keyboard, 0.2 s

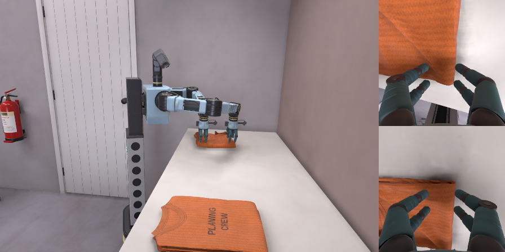R 295 478 1572, -1 99 16, 4 16 -99, 47, tips 19 -32 131, 19 32 131, -19 32 131, -19 -32 131. L 99 479 1563, -1 99 15, 4 15 -99, 48, tips 19 32 131, 19 -32 131, -19 -32 131, -19 32 131. Base. Camera 544, 0 24 97, 100 -1 0

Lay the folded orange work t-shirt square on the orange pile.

R> a1 f2 L> f3 x1
